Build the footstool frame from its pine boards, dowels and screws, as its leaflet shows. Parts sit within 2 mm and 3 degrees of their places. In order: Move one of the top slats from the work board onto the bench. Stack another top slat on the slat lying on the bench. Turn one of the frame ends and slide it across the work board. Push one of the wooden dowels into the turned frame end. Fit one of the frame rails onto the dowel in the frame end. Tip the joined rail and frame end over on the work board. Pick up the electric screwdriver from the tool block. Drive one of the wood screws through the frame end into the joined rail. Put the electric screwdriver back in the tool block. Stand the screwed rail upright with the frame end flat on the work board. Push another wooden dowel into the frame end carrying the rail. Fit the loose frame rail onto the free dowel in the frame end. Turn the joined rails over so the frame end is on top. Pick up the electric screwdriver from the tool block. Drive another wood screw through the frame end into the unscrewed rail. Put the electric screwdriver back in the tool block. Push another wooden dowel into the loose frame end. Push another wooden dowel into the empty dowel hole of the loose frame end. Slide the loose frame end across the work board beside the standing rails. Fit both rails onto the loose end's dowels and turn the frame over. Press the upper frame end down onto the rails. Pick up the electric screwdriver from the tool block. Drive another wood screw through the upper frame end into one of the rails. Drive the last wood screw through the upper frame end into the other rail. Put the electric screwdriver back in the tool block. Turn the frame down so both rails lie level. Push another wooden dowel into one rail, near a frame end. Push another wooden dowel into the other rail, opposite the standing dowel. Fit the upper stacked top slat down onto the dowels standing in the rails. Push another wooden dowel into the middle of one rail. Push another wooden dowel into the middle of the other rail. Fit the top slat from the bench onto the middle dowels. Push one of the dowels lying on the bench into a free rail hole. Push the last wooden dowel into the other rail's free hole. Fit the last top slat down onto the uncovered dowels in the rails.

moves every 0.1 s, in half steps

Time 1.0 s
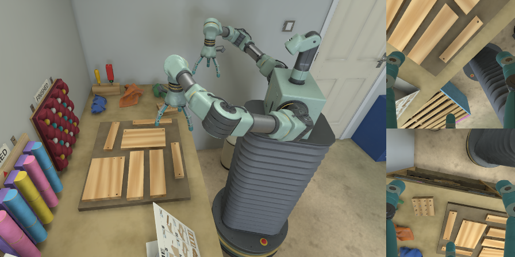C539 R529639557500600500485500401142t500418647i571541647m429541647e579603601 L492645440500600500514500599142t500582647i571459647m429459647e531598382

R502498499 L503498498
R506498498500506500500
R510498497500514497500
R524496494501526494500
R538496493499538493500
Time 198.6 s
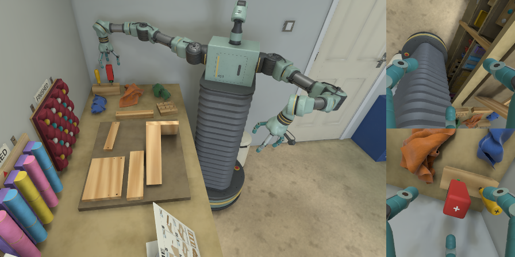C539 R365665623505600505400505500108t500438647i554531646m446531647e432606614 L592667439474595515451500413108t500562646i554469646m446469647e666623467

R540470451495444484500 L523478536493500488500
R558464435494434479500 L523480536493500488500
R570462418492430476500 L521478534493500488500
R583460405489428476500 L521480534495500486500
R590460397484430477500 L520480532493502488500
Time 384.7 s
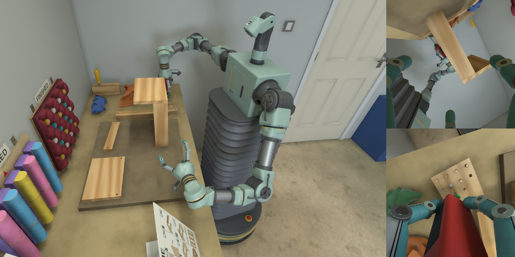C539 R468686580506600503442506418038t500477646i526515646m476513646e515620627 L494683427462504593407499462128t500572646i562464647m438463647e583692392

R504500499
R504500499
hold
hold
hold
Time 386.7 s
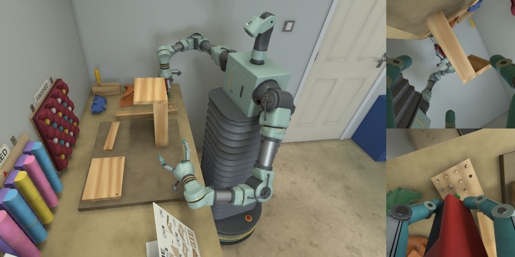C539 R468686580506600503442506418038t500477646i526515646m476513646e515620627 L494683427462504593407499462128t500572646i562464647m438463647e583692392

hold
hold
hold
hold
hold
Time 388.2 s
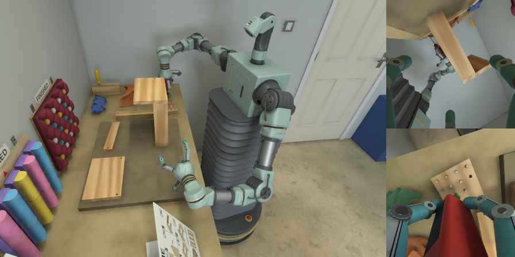C539 R468686580506600503442506418038t500477646i526515646m476513646e516620627 L494683426462503593407499462128t500572646i562464647m438463647e583692392

hold
hold
hold
hold
hold
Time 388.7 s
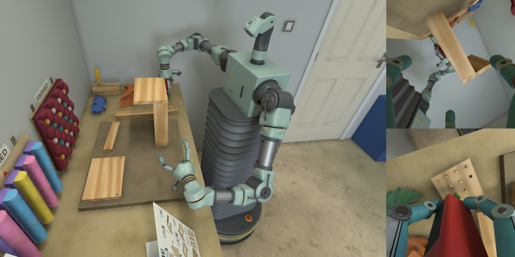C539 R468686580506600503443506418038t500477646i526515646m476513646e516620627 L494683427462503593407499462128t500572646i562464647m438463647e583692392

R503496498
R503494498
hold
R502492499
hold
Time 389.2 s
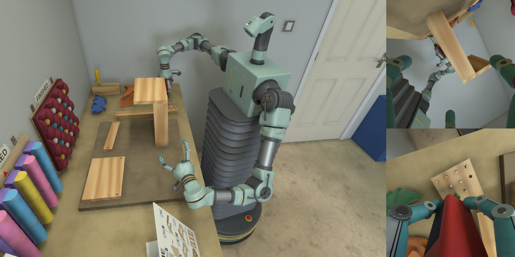C539 R468686580506600503442506418038t500477646i526515646m475513646e516620627 L494683427462504593407499462128t500572646i562464647m438463647e583692392

R504490499
hold
R506494498
hold
hold
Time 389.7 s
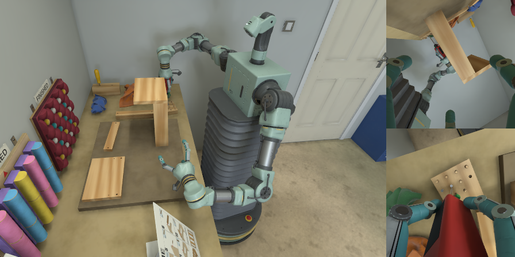C539 R468685580506600503442506418038t500477646i526515646m475513646e516620627 L494683427462504593407499462128t500572646i562464647m438463647e583692392

hold
hold
hold
R502496499
R503498500
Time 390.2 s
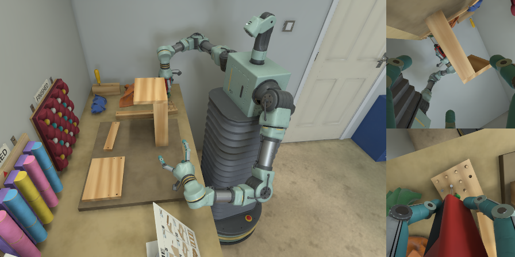C539 R468685580506600503442506418038t500477646i526515646m475513646e516620627 L494683427462504593407499462128t500572646i562464647m438463647e583692392

R504500499
R504500499
hold
R503500498
hold
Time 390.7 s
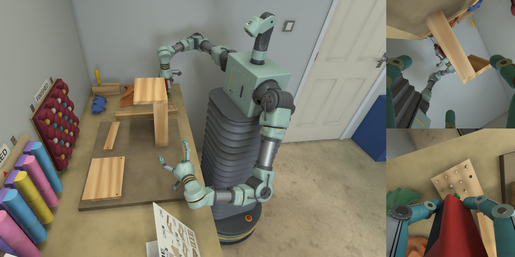C539 R468686580506600503442506418038t500477646i526515646m475513646e516620627 L494683427462504593407499462128t500572646i562464647m438463647e583692392

R502498499
hold
hold
hold
hold
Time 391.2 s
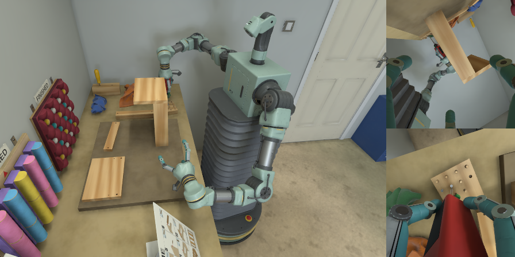C539 R468686580506600503442506418038t500477646i526515646m475513646e516620627 L494683427462503593407499462128t500572646i562464647m438463647e583692392

hold
hold
hold
R504496499
R504494499
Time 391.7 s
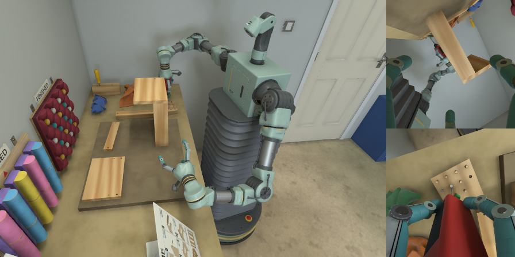C539 R468686580506600503443506418038t500477646i526515646m475513646e516620627 L494683427462503593407499462128t500572646i562464647m438463647e583692392

hold
R502492499
hold
R503490498
R506492498
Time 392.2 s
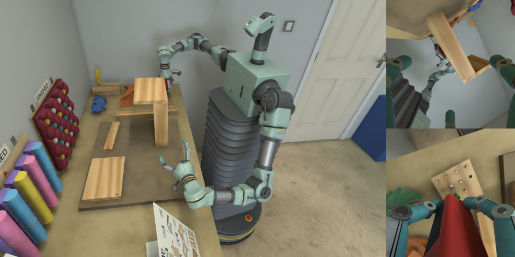C539 R468686580506600503442506418038t500477646i526515646m475513646e516620627 L494683427462504593407499462128t500572646i562464647m438463647e583692392

R508494497
hold
hold
R503494498
R502494499
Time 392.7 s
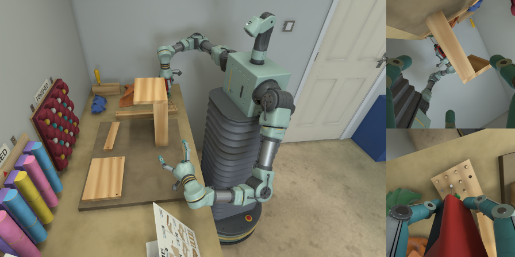C539 R469685580506600503442506418038t500477646i526515646m475513646e516620627 L494683427462504593407499462128t500572646i562464647m438463647e583692392

R502496499
hold
R503498498
R505498496
R506500498
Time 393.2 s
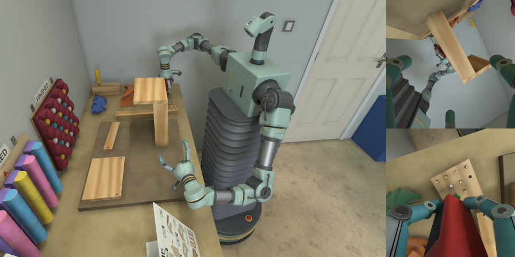C539 R469686580506600503442506418038t500477646i526515646m475513646e516620627 L494683427462504593407499462128t500572646i562464647m438463647e583692392

R506500498
R504500499
hold
hold
R503498500
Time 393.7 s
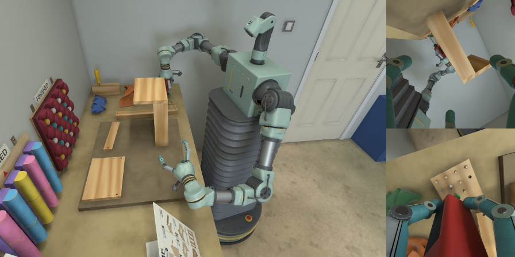C539 R469686580506600503442506418038t500477646i526515646m475513646e516620627 L494683426462503593407499462128t500572646i562464647m438463647e583692392

hold
hold
hold
hold
hold
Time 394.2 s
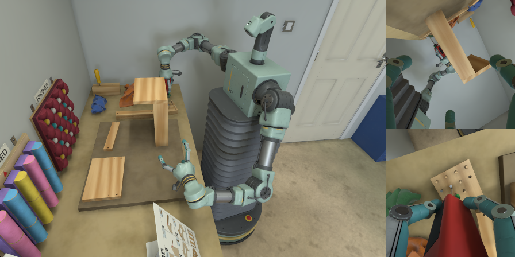C539 R469686580506600503443506418038t500477646i526515646m475513646e516620627 L494683427462503593407499462128t500572646i562464647m438463647e583692392

hold
R502496499
R502494499
hold
R503492498
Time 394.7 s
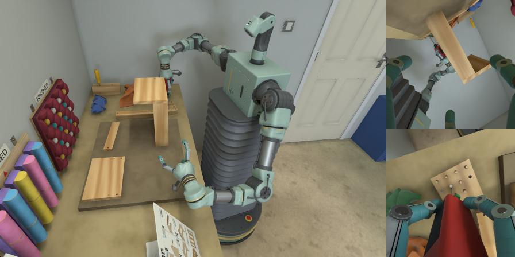C539 R469686580506600503442506418038t500477646i526515646m475513646e516620627 L494683427462504593407499462128t500572646i562464647m438463647e583692392

R503490498
hold
hold
R502494496
hold
